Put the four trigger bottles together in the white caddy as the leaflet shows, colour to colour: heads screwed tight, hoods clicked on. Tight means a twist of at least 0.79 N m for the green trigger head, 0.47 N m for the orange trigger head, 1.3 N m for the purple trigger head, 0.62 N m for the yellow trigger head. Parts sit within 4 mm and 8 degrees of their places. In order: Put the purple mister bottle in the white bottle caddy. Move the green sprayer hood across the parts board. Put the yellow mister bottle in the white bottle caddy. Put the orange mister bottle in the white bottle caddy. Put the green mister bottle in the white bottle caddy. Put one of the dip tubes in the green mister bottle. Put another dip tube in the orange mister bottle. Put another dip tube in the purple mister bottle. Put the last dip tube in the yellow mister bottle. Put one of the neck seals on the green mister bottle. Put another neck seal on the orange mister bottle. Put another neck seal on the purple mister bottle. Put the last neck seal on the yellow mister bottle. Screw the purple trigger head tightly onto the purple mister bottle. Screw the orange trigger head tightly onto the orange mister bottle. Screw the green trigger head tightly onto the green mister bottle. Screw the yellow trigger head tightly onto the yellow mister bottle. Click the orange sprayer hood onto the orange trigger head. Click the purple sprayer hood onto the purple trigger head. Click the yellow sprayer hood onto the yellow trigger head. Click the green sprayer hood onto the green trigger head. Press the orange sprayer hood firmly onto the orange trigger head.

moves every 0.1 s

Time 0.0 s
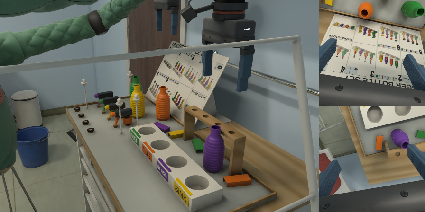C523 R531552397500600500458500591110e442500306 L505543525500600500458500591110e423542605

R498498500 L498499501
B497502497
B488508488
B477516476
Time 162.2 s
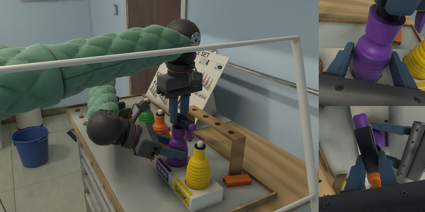C523 R510587422499600501416500445021e416537337 L512608422589541520521501402057e428577533

R498499501
hold
hold
hold
R498502501
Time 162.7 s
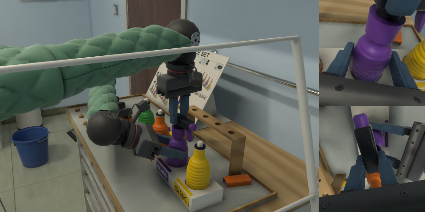C523 R510587422499600501416500445021e416537336 L512608422589541520521501402057e428577533

R498505501
R498508501
R499511500
R499513500
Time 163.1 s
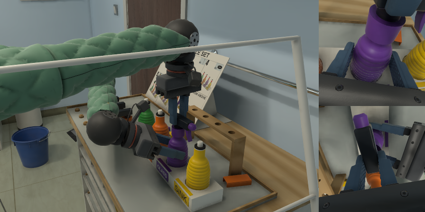C523 R510587422500600501416500445021e416538336 L512608422589541519521500402057e427577533

R499516500500502501500
R499519500500509501500
R499521500500516501500
R499522500500521502500
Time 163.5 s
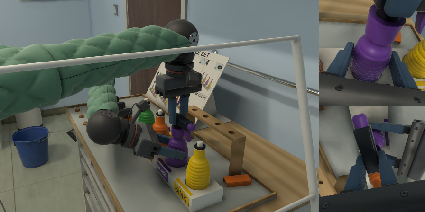C523 R509587422500600501412501453021e416538337 L512608422590541517519500402057e427577534

R499523500500522502500
R499523499499523501500
R499523499499522501500
R499523499499518501500
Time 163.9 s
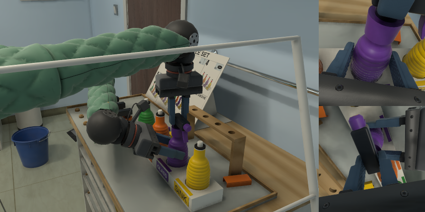C523 R510587422500600501403500477022e416538337 L512608422590541517519501402057e427577533

R499523499499513502500
R498523500499511502500
R498523500500511501500
R498523499500511501500
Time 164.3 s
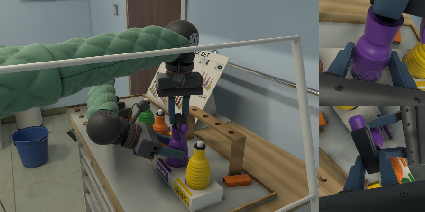C523 R510587422500600501401500489022e416538337 L512608422589541518520501402056e427577533

R498523499500512502500
R498523500500516502500
R498523500499520502500
R498523500500518502500
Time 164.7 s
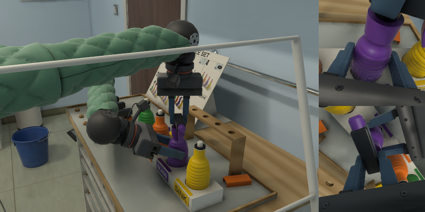C523 R510588422500600501400500504022e416537337 L512608422590541517518500402055e427577534

R498523500500514502500
R498523499500513502500
R498523500499513502500
R498523500499513502500
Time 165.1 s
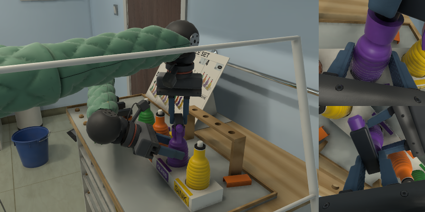C523 R510588422500600501401500514023e416537337 L512608422590541516517501401055e427577534

R499499501500500500500 L499499501500500500500
hold
hold
hold
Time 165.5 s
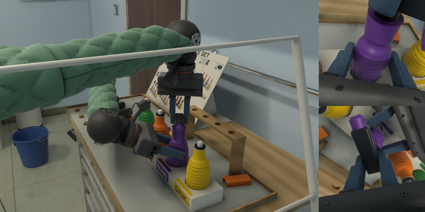C523 R510587422500600501401499513022e416537337 L512608422590541515516501401055e428577535

hold
L499499501500499500523
hold
hold
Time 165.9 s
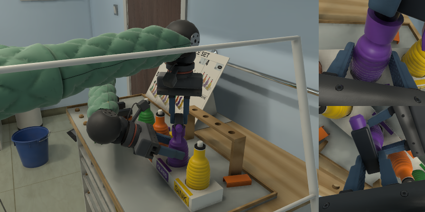C523 R510587422500600501401500513022e416537336 L512608422590541515516501401066e428577535

hold
L497499500
L488496499
R498499501499499500500 L477492497
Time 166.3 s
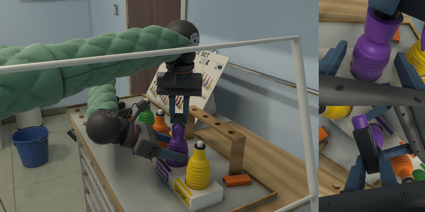C523 R510587422500600501401500514021e416537336 L510608422590541516517501401078e428577535

R498499501499482500500 L468489495
R498499501499461500500 L464488494
R498499500499448500500 L462488497
R498499500499445499500e505507505 L462489503
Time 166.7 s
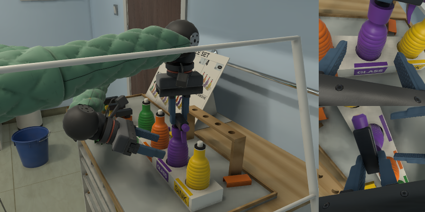C523 R510587422500600501405500468021e416539336 L496603420590541516517501401078e428575536

R499499501499444499500 L465492521
R499499501499445499500 L468496541499499500500
R500499502499445500500 L469498555
R500499502500446499500e505507505 L470499560500499500500
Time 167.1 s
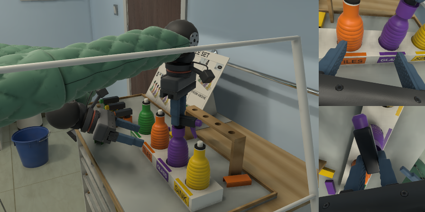C523 R510587422500600499457499410021e417540337 L483602434590541516517500401078e426576551

R499499501501444499500 L469499562500498500500
R499499501501445499500 L469500560
R499499501501445499500 L469500560
R499499501501444500500 L469500562e479499557
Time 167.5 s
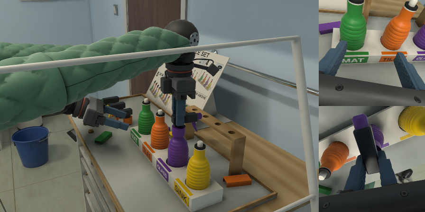C523 R510587422500600499534499406021e417542336 L470602458590541517518500402078e421576575

R499499502501444499500e504507504 L470500563500498500500
R500499502501444499500 L471500564
R499499501501444499500 L474499565
R500499501501445499500 L478500565500498500500
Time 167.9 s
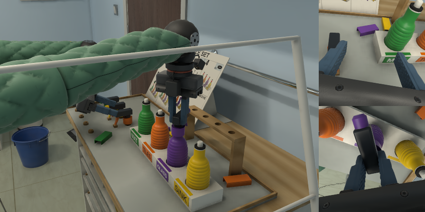C523 R510587422500600499592500460021e417544336 L459602485590541518520500402078e409575600

R499499501501445500500e505508505 L483499566
R500499501500444500500 L486500568
R499499501500445500500 L491499568500499500500
R498499501500445500500e504507505 L495500568
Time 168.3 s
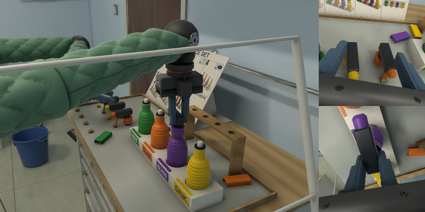C523 R510587422500600499592500538021e417546336 L454602513589541519521500402078e389573626

R499499500500445500500 L498499565500499500500
R499499500500445501500 L500499564500498500500
R499499500500445501500e505506507 L500499552
R499499500500444500500 L500499539
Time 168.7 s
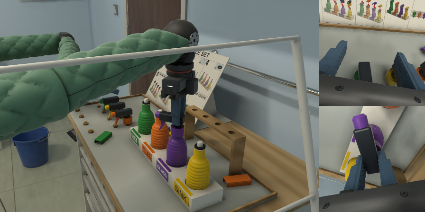C523 R510587422500600500536500593021e417547336 L455602538589541521523499403078e366572646

R499499500500446500500 L500499520
R499499499500447500500e505503507 L500499507
R499499499500462500500
R499499499500485500500
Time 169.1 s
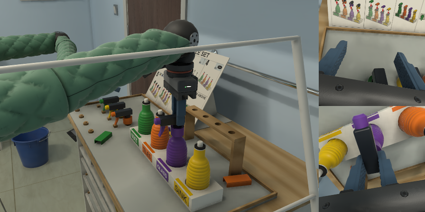C523 R510587422500600500468500595021e417548336 L455603544589541521523500403078e360572649

hold
hold
R498499500500500500500
hold
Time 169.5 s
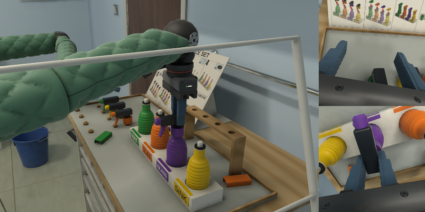C523 R510587422501600500465500594021e417548336 L455603544589541521523500403078e360572649

L499499499
R499499500 L500499498
hold
hold
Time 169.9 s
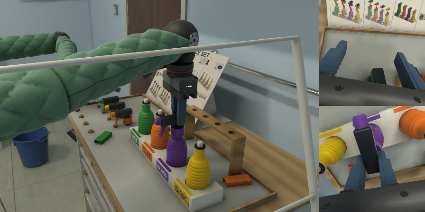C523 R510587422500600500465500594021e417548336 L455603543589541521523500403078e361572649

hold
R499499500500500500523
hold
hold
hold
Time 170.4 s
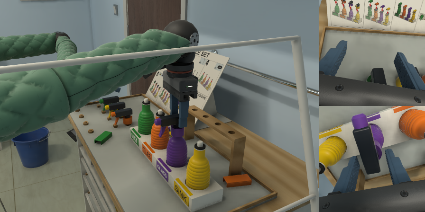C523 R510588422500600500465500594044e417548336 L455603543589541521523500403078e361572649

R498494499
R498483499
R496474505500499500500
R489472517
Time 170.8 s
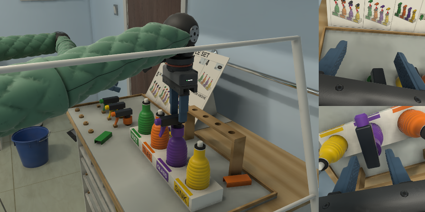C523 R509582423500600500465500594044e418546337 L455603543589541521523500403078e361572649

R481478530500498500500
R475489539500498500500
R473499544
R472504546500499500500e512500521
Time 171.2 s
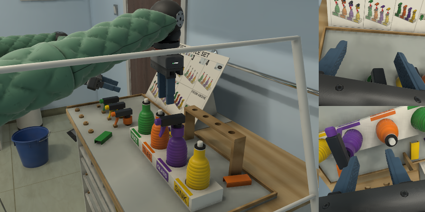C523 R501577438500600500463500593044e420543342 L455603543589541521523500403078e361572649

R471507546500498500500
R471507545
R471507545500499500500
R472506545501499500500
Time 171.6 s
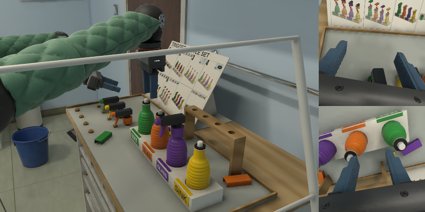C523 R489581458501600499461501592044e425543350 L455603543589541521523499403078e361572649

R471507545501498500500e514502530
R471507545e514501532
R471507544500499500500e514502534
R471508544500498501500e514505535
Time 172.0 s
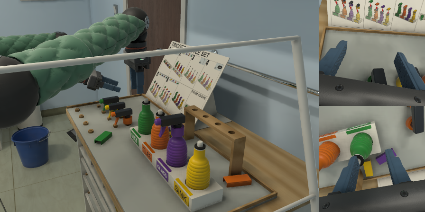C523 R478584477501600499459501591044e430542361 L455603544589541521523499403078e361572649

R472511544e513507534
R474515542501499500500e512509533
R475523538501498500500e511512531
R480533529e510519527
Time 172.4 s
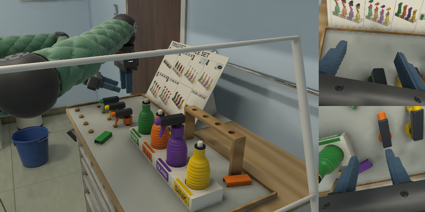C523 R468591495500600500457500590044e435544374 L455603544589541521523499403078e361572649

R486539520500498500500
R493535509
R496524503
R499510499
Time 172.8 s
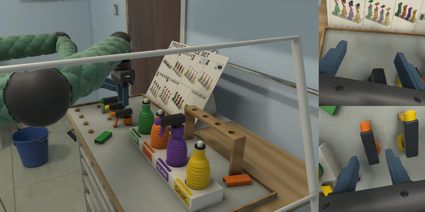C523 R464606501500600499455501589044e437551378 L455603543589541521523499403078e361572649

hold
hold
R499499499
R501501499
